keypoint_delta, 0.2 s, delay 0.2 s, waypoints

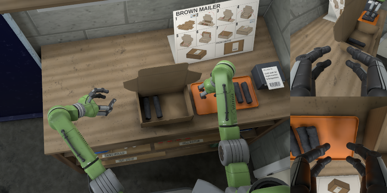R 295 1292 535, -2 100 8, -98 -1 -19, 36, tips 18 -26 147, 18 26 147, -18 26 147, -18 -26 147. L -166 1197 465, 63 58 52, 63 0 -77, 35, tips 18 25 147, 18 -25 147, -18 -25 147, -18 26 146. Base. Camera 2204, -1 93 37, 100 1 0

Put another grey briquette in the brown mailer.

R552519512506499501496499502i500500500m500500500r500500500 L499500501498501501505501495t500500500i500500500m500499500r500501500 B500500500
